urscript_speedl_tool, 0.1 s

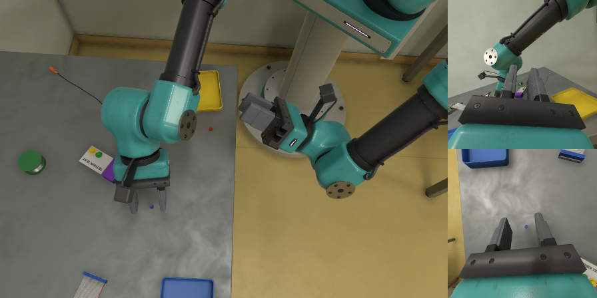R -114 673 179, 7 80 -59, -99 1 -11, 44. L 74 544 320, -89 -41 20, -2 47 88, 22. Camera 1533, 5 91 40, 100 -5 0

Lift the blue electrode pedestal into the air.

speedl(in_tool([-0.017, 0.007, 0.036, 0.03, 0.00, -0.04]), a=5) # right
rq_move(136) # right
speedl(in_tool([0.000, 0.000, 0.000, 0.00, 0.00, 0.00]), a=5) # left
rq_move(196) # left
